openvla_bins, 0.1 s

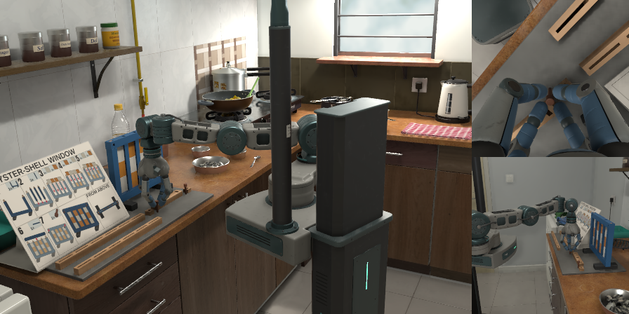R -271 148 1806, 4 95 30, -87 -11 47, 21, tips 0 -20 157, 18 0 158, 0 20 157, -19 0 157. Base. Camera 1548, -4 -95 -30

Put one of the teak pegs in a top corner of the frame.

128 128 128 128 128 128 19 128 129 128 127 128 128 128 127 128 130 128 128 128 128 128
